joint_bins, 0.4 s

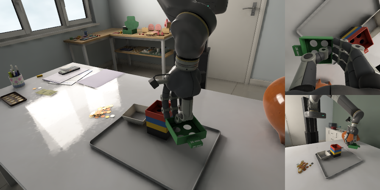R joints 18 78 49 76 134 -75 31, 676 87 919, -6 -14 -99, -79 -60 13, 0, tips 0 -12 175, 30 8 177, 0 8 177, -30 8 177. Torso joints 957. Base. Camera 1156 199 1269, -79 -38 -48, -39 92 -8

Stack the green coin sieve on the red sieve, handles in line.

150 120 146 160 100 127 58 0 128 128 128 128 128 128 128 128 128 128 128 128 128 128 128 128
